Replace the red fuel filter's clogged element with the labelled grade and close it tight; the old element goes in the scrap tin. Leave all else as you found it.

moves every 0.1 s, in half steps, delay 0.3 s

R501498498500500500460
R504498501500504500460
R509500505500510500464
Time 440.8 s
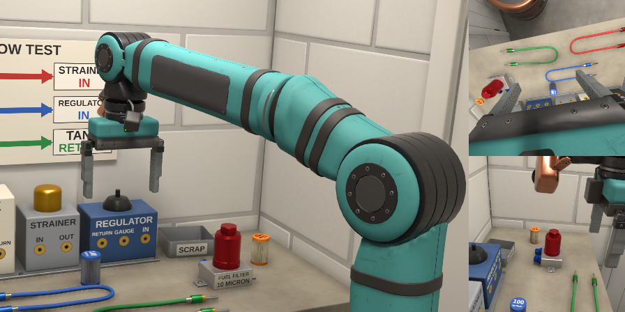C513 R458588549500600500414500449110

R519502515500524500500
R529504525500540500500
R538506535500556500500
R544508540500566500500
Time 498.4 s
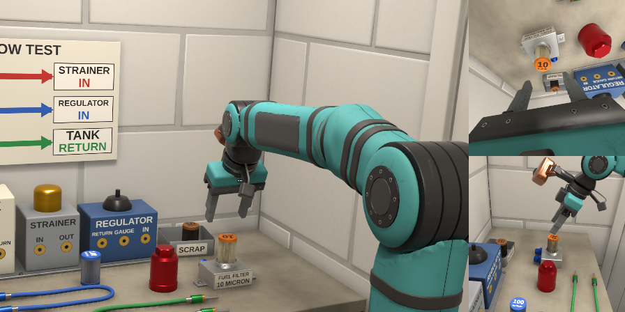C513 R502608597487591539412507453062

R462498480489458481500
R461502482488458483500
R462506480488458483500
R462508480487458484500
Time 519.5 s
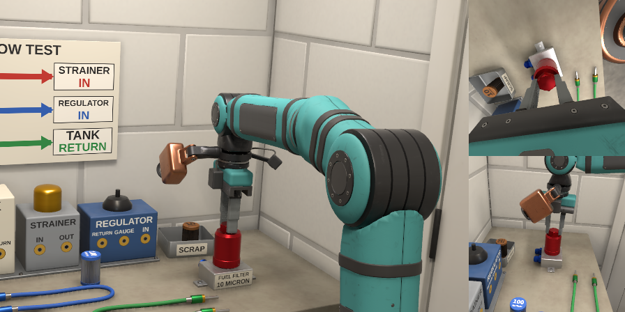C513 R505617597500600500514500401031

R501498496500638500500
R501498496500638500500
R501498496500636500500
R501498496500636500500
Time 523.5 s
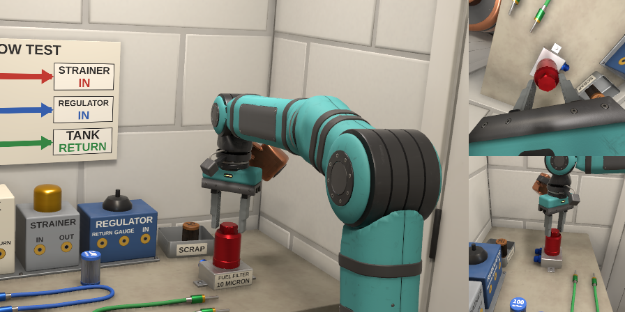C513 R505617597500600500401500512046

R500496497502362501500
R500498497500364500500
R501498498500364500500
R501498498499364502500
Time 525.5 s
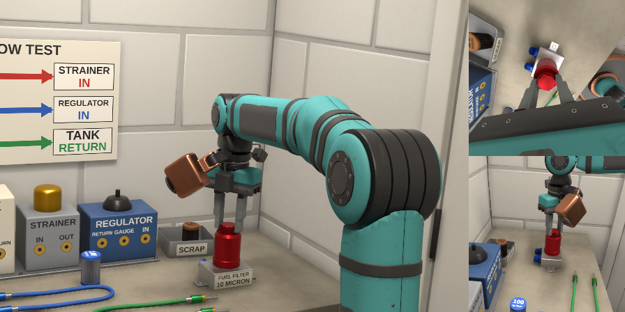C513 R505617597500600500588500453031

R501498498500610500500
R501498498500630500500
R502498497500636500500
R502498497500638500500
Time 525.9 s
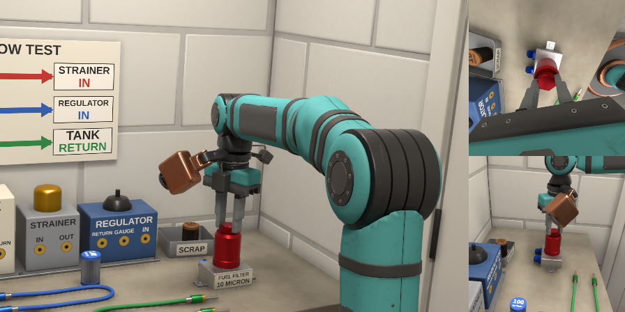C513 R505617597500600500568500427031

R501498496500638500500
R501498496500638500500
R501498496500638500500
R501498496500638500500
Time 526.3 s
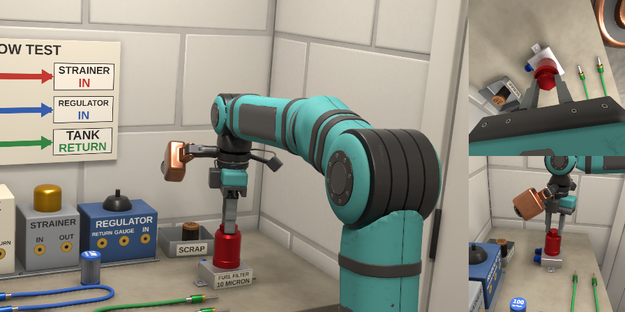C513 R505617597500600500493500400031

R501498496500636500500
R501498496500636500500
R501498496500638500500
R501498496500638500500
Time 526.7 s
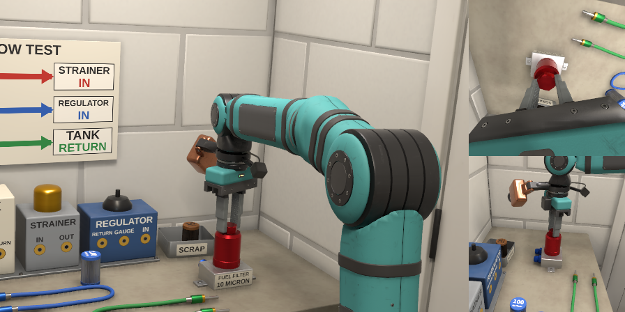C513 R505617597500600500421500438031

R499498494500638500500
R499498494500638500500
R499498494500638500500
R499498494500638500500
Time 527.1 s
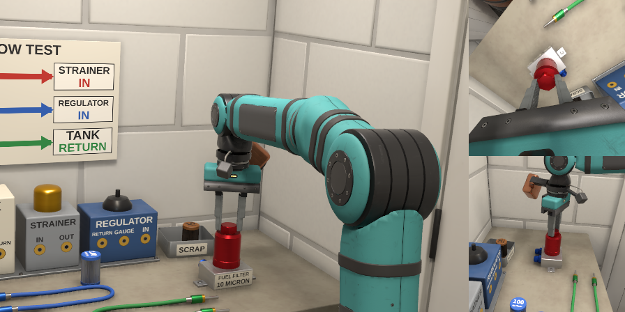C513 R506617597500600500401500517031

R499498494500636500500
R499498494500636500500
R498498496500638500500
R498498496500638500500
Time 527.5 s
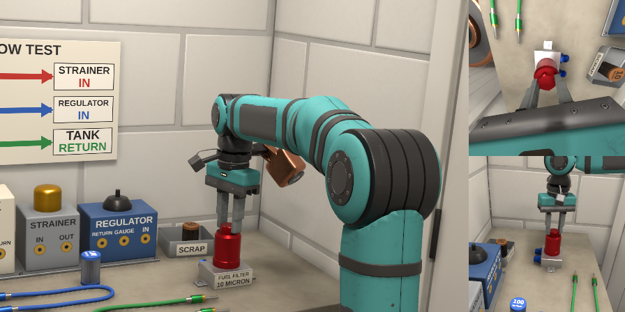C513 R506617597500600500447500585031

R498498496500638500500
R498498496500638500500
R498498496500630500500
R498498496500590500500
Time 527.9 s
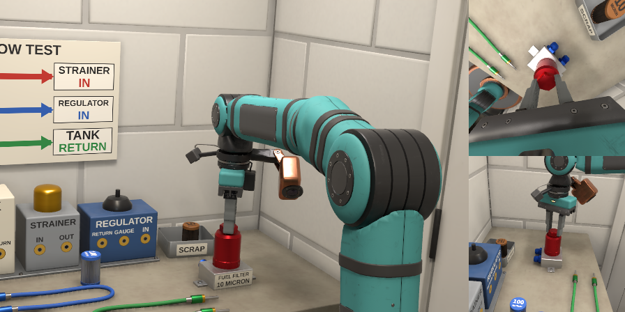C513 R506617597500600500527500596031

R500498497500546500500
hold
hold
hold
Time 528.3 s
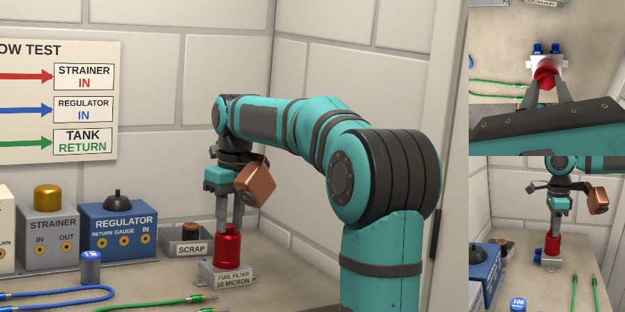C513 R506617597500600500582500558031

R500498497500496500515
R500498497500490500500
R500498497500472500500
R500498497500450500500
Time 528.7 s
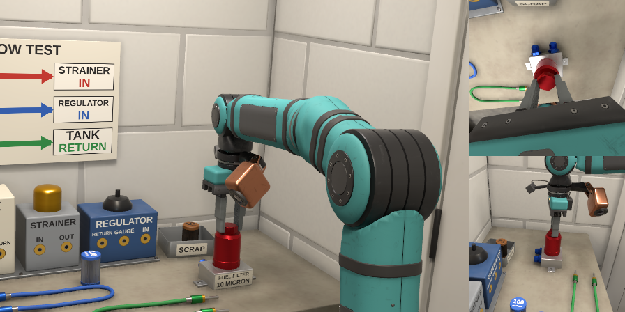C513 R506617597500600500583500555034

R498498499500418500500
R498498499500390500500
R501496498501372498500
R501496498501364498500
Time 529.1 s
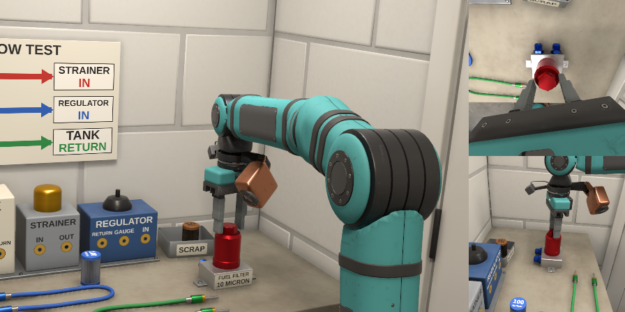C513 R506617597500600500565500576046

R500496497502362501500
R500498497500362500500
R500498497500364500500
R501498498503364500500
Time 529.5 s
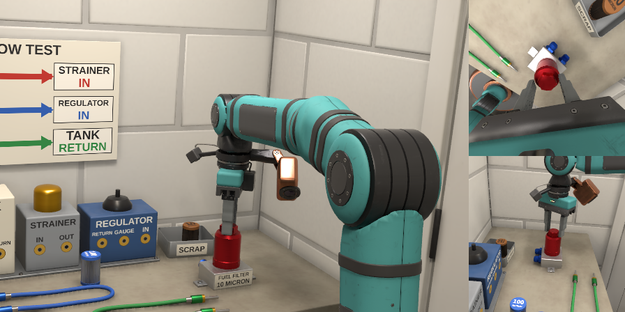C513 R506617597500600500491500600046

R500498497502364501500
R500498497502362501500
R500498497500362500500
R501498498500362500500
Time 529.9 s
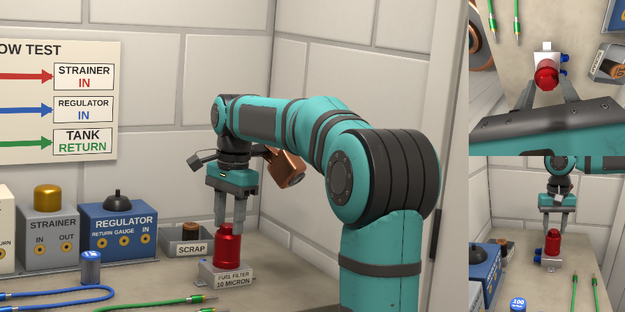C513 R506617597500600500420500561046

R501496498502364501500
R501496498502364501500
R500496497502364501500
R500498497500364500500
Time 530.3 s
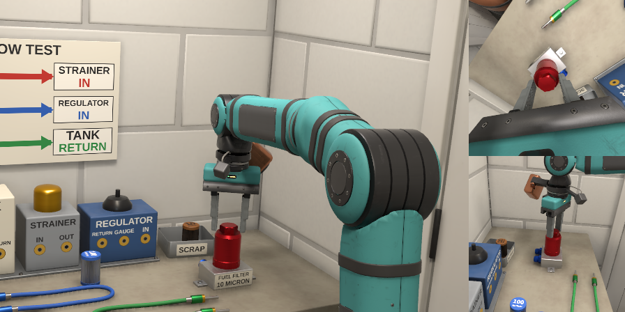C513 R506617597500600500402500481046

R500498497500364500500
R501498498500362500500
R501498498499362502500
R501498498499362502500
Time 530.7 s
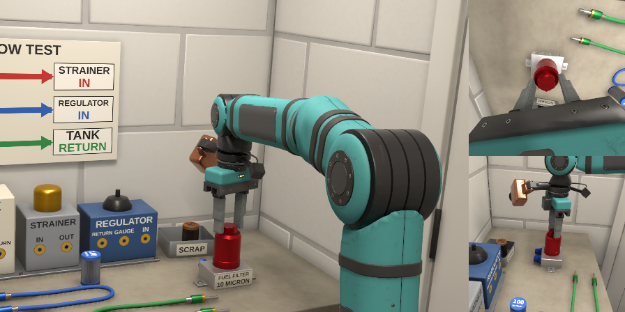C513 R505617597500600500457500410046

R500498497499364502500
R500498497500364500500
R500498497500364500500
R501498498500370500500
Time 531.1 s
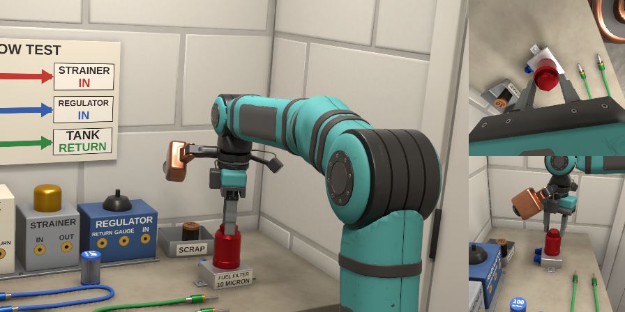C513 R506617597500600500529500404046

R501498498500410500500
R501498498500454500500
hold
hold
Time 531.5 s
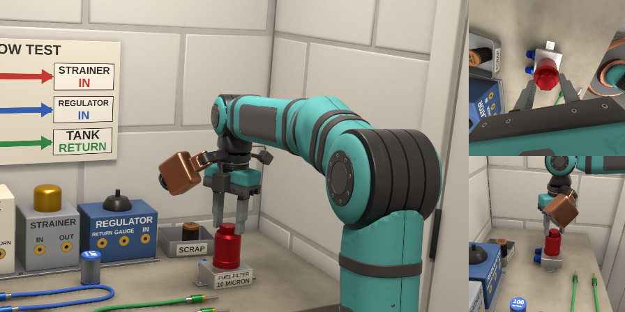C513 R506617597500600500587500450046

hold
R500496497500502500469
R500496497500504500500
R500496497500506500500
R500498497500512500500
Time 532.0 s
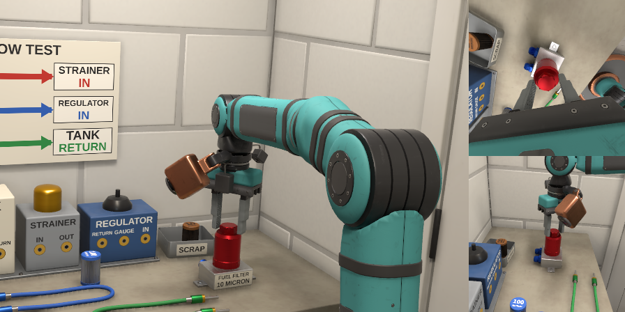C513 R506617597500600500589500455046

R500498497500528500500
R500498497500548500500
R500498497500580500500
R501498498500608500500
